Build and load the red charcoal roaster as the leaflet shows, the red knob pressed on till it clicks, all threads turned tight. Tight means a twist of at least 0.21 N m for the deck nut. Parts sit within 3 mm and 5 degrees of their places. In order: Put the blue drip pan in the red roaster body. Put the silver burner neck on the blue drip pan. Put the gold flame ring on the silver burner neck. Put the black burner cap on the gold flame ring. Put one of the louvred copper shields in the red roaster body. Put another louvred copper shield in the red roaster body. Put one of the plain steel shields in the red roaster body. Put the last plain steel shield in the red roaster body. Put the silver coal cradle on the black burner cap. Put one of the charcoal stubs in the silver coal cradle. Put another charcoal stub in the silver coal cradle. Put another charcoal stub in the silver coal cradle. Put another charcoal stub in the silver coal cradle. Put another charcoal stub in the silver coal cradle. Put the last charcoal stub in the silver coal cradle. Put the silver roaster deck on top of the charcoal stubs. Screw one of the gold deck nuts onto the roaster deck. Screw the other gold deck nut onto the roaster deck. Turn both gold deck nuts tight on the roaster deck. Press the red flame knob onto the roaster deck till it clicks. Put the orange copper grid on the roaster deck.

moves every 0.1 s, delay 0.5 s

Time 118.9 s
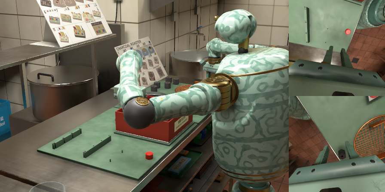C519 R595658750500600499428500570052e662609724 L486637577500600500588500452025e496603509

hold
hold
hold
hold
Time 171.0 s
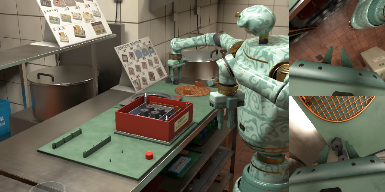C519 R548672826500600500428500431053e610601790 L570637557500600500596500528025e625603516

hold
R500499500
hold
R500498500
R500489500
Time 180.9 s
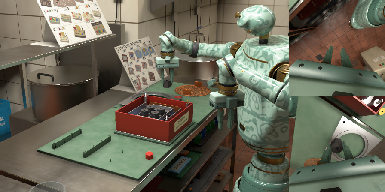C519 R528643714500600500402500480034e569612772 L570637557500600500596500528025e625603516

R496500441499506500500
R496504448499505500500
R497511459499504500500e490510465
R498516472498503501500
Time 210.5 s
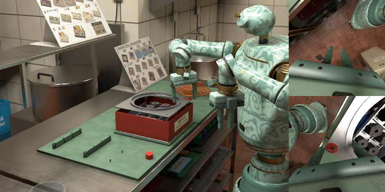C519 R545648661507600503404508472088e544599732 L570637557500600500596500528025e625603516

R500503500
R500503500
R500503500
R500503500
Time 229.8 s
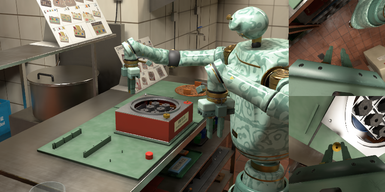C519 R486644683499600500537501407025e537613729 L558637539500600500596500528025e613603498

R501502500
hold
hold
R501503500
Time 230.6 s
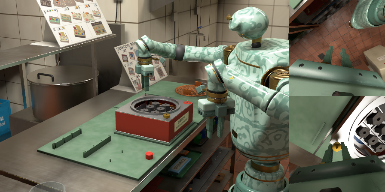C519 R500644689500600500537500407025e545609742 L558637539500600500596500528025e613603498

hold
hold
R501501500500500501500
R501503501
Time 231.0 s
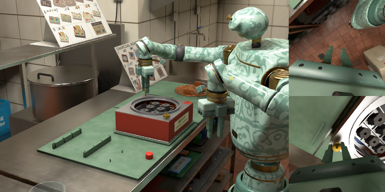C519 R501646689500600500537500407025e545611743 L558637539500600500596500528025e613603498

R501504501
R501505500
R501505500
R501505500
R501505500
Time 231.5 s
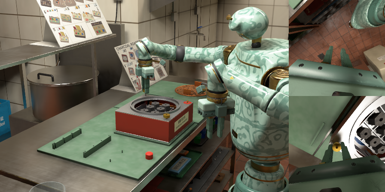C519 R501646689500600500537500407025e546611743 L558637539500600500596500528025e613603498

R501505500
R501505500
R501499500
hold
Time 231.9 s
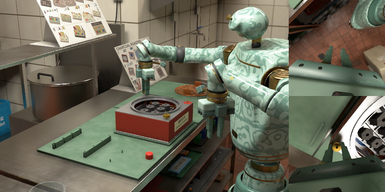C519 R501649689499600500537500407025e546613743 L558637539500600500596500528025e613603498

hold
hold
hold
hold
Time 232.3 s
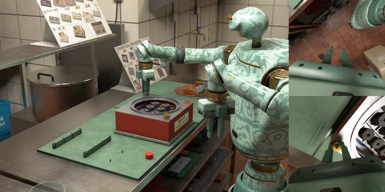C519 R501649690499600500537500407025e546614743 L558637539500600500596500528025e613603498

L497499508500495500520
L492499518500489500500
L486499531500481500500
L481500541500474500500
L477499549500469500500
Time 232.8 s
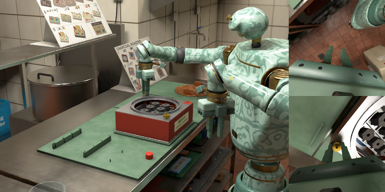C519 R501649690499600500537500407025e546613743 L558637539500600500596500528025e613603498

L474499554500466500500
L474499555500465501500
L474499555501464501500
L474499555501464501500
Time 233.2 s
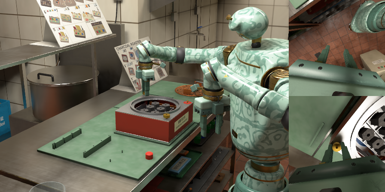C519 R501649690499600500537500407025e546613743 L554637546500600500591500542045e605603499

L473499556501465501500e457485542
L474499556501465501500e461484546
L474499555501465501500e466486547
L475499551501467501500
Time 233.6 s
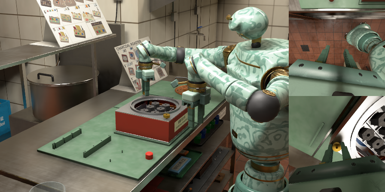C519 R501649690499600500537500407025e546613743 L544637568500600499562501579045e583597509

L478500546501471501500
L483502537501476501500
L486505529501482501500
L491508517501489501500
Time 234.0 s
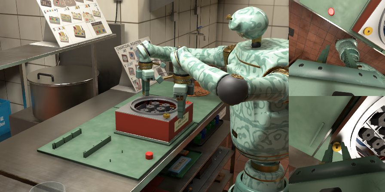C519 R501649690499600500537500407025e546613743 L533637591500600499516501599045e565590527

L496510508501495500500
hold
L501502500
L501499500500500501500
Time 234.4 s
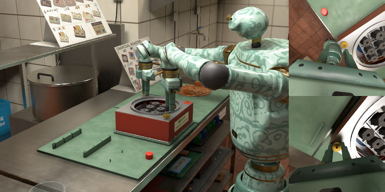C519 R501649690499600500537500407025e546613743 L524637610501600499474501597045e555584545

hold
hold
L501506500
L501511500
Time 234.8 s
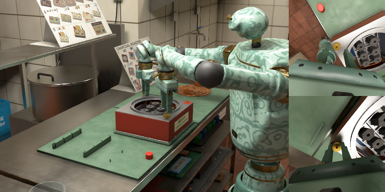C519 R501649690500600500537500407025e546613743 L521641615501600500464500593045e553585550

L501515500
L501515500
L501513500
L501508500
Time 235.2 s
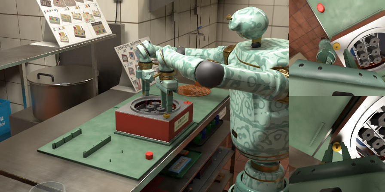C519 R501649690499600500537500407025e546613743 L522640615500600500464500593045e553585550

L501504500
hold
hold
hold
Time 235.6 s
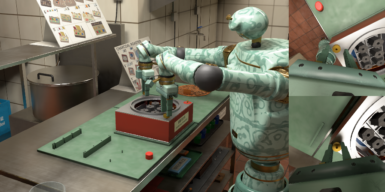C519 R501649690499600500537500407025e546613743 L522646615500600500464500593045e552589550

L501499500500500500475
hold
hold
hold
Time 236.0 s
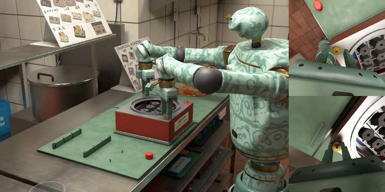C519 R501649690499600500537500407025e546613743 L522649615500600500464500593045e552590549

R501500500500513500500 L500499501500513500500
R501500500500537500500 L500500501500537500493e497519499
R501500500500555500500 L500500501501555500500
R501500500499561500500 L500500501501562500500
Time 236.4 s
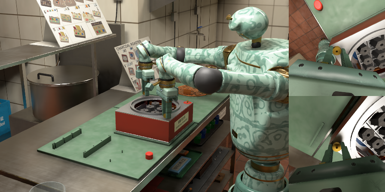C519 R501649690499600500537500407025e546613743 L522649614500600500464500593026e552590549

R501500500499562500500 L500500501500563500500
R501500500500562500500 L500500501500563500500e498525503
R501500500500562500500 L500499501501563499500
R501500500499562500500 L500499501501564499500
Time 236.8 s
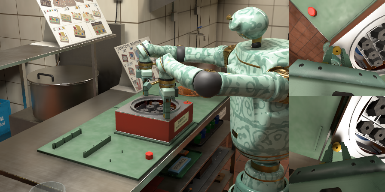C519 R501649690499600500504500400025e546612743 L522649614500600499496501600025e552593549

R501500500499561500500 L500499502501564500500e499525506
R501500500500561500500 L500499502501563500500
R501500500500562500500 L499499502501563500500
R501500500500562500500 L499499501501563500500e500511504
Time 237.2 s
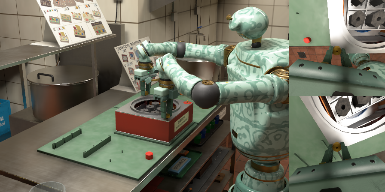C519 R501650690500600500425500434025e547606745 L522649614500600499575500566025e551603549

R501500500500562500500 L499499501501563500500e500505501
R501500500500562500500 L499499501501563500500e500501500
R501500500500561500500 L499499501501563500500e500502500
R501500500500561501500 L499499501500563500500e500500500
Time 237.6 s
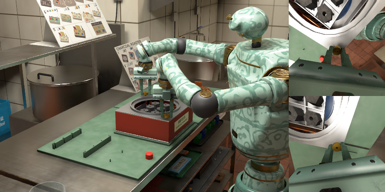C519 R501650690500600500401500515025e547600745 L522649614500600499598500482025e551612551

R501500500500562500500 L499499501500564500500e500500501
R501500500500562500500 L499499501500563500500e500500500
R501500500500553500500 L499499501500554500500e500502501
R501500500500537500500 L499499502500538500500e500501501
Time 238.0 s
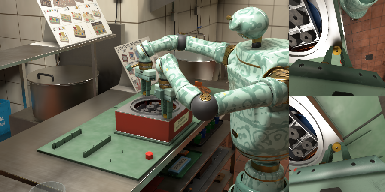C519 R501650690500600500450500587025e548595745 L522649614500600500548500412025e551615552

R501500500500525500500 L499499502500527500500e500499500
R501500500500521500500 L499499502500522500500
R501500500500520500500 L499499502500521500500e500499500
R501500500499520500500 L499499502501521500500
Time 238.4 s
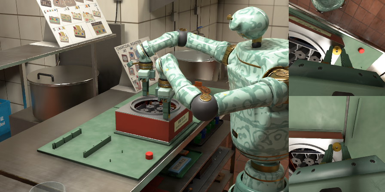C519 R501650689500600500534500594025e548590744 L522649614500600500462500407025e551615552

R501500500499516500500 L499499502501530500500e500501500
L499499502501546500500e500499499
L499499502501545500500
L499499502501525500500
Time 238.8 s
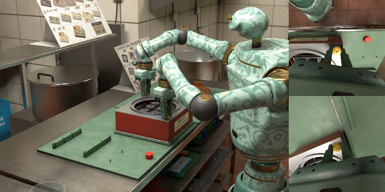C519 R501650689500600500567500574025e549587744 L522649614501600499430500429025e551615552

hold
hold
L500500501500500500500
hold
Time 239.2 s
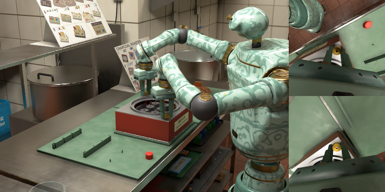C519 R501650689500600500579500561025e549586743 L522649614500600499404500472025e550615552

hold
hold
hold
hold
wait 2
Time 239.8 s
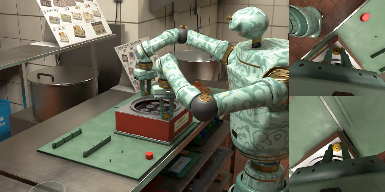C519 R501650689500600500579500561025e549586743 L522649614500600499401500484025e551616553

R501500500500499500511 L500499501500500500511
R501500500500498500500 L500499501500499500500
R501500500500494500500 L500499501501495500500
R500499500500476500500 L500500500501476501500
R500499500500456500500 L500500499500456501500
R500500500500444500500 L500499500500445500500
R501499500500442500500 L500499500500442500500
R501499500500441500500 L501499500500442500500e501480496
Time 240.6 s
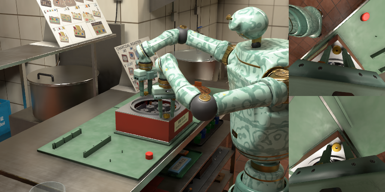C519 R501650690500600500578500562036e549586743 L522649615501600499401500483036e550616553

R501499500500441500500 L501500499500441500500
R500500500500441501500 L501500500500441500500
R500500500500441501500 L500499500500441500500
R500500500501441500500 L501499500500441500500
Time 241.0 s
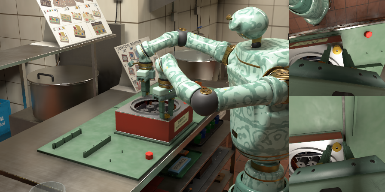C519 R501650690500600500527500596036e548590744 L521649615500600500430500429036e550610551

R501499500501441500500 L501499500500441500500
R501499500500441500500 L501499500499442500500
R501500501500441500500 L500499500499442500500
R500500500500442500500 L501499500500441501500
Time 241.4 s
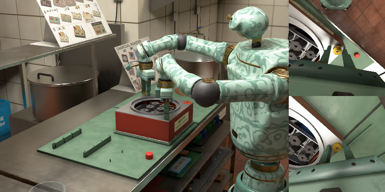C519 R501650689499600499446500584036e548595745 L522649615500600500507500400036e551601549

R500500499501442500500 L501500499500441501500
R501499499501441500500 L501500499500441500500
R501499500500441500500 L500499500500441500500
R500500501500441500500 L500499500500441500500
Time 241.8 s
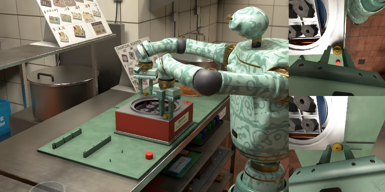C519 R501650690500600499401500515036e548600745 L522649615500600500579500439036e552592550

R500500500500441500500 L501499500500442500500
R501500500500441500500 L501499500500441500500
R501499499500441500500 L501499499500441500500
R501499500500441500500 L501499500500441500500
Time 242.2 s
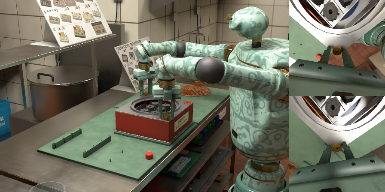C519 R501650689500600500423500436036e547605745 L522649615500600500598500519036e554583551

R500499500500441500500 L500499500500442500500e505486509
R500500500500442500500 L500499500499442501500e502494505
R501500500500442500500 L500500499499441501500e500499502
R501499499500441500500 L501500500500441500500e500500500
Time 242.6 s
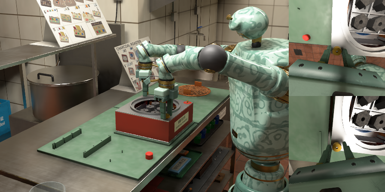C519 R501650690500600500497500400036e547610744 L522649615500600500551500586036e556574555

R501499500500445501500 L501500500500445500500e502496502
R500500500500465500500 L501499500500465500500
R500500500500486500500 L500499500500486501500
hold
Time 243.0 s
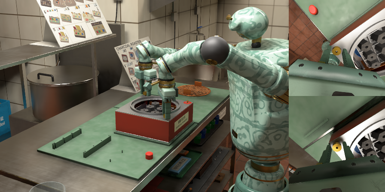C519 R501650690500600500572500431036e546616742 L521649615500600500470500595036e558568558

L501500500500500500500
hold
hold
R501499500500500500484 L500499500500500500484
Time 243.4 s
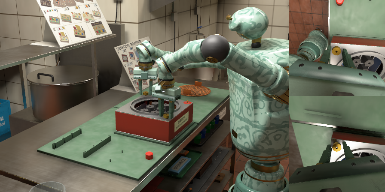C519 R501650690500600499599500487036e546621740 L522649615500600500419500559036e559566559

hold
hold
hold
R501500500500504500500 L500499500500504500494
R501500500500524500494 L500500500500524500500
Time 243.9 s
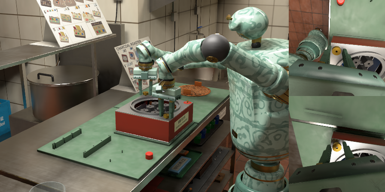C519 R501650690500600499599500488036e546621740 L522649615500600500419500559036e559566560

R501500500500545500500 L500500500501546500500
R501500500500556500500 L500500501501558500500
R501500500500558500500 L500499501501561500500
R501500500500559500500 L500499501501561499500
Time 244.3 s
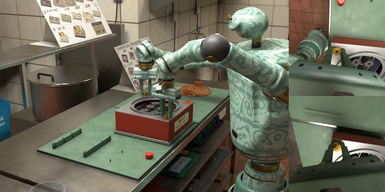C519 R501650689500600499599500487025e546621740 L522649615500600500419501559025e559566560

R501500500500559500500 L500499501500561499500
R501500500500558500500 L500499501501560500500
R501500500500558500500 L500499501501560500500
R501500500500559500500 L500499500500560500500
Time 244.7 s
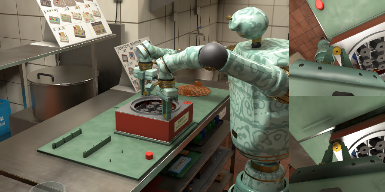C519 R501650689499600500573500432025e546617742 L522649615500600500471500596025e556572555

R501500500499559500500 L500499500501560500500
R501500500499558500500 L500499500501560499500
R501500500500555500500 L500499500500558499500
R501500500500543500500 L500499500500545500500
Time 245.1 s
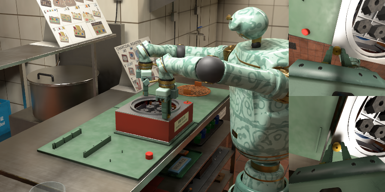C519 R501650690500600500498500400025e546610744 L522649615500600500554500584025e554582551

R501500500500529500500 L500499500500530500500
R501500500500521500500 L500499500500522500500
R501500500500519500500 L499499500500520500500
R501500500500519500500 L499499500500519500500
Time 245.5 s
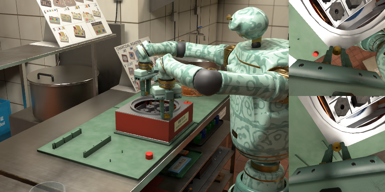C519 R501650690500600500424500435025e547605745 L522649615500600500599500514025e552592549

R501500500500522500500 L499499500500522500500
R501500500500535500500 L499499500500536500500
R501500500500549500500 L499499501500550500500
R501500500500556500500 L499499501500558500500
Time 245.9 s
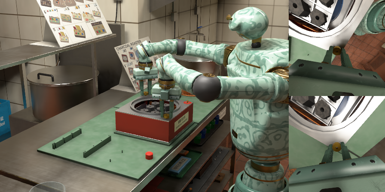C519 R501650690500600500404500472025e547602745 L522649615500600500595500470025e551597549

R501500500500558500500 L499499501500560500500e499524504
R501500500500558501500 L499499501501561500500
R501500500500558501500 L499499501501560500500
R501500500500558500500 L499499501500560500500
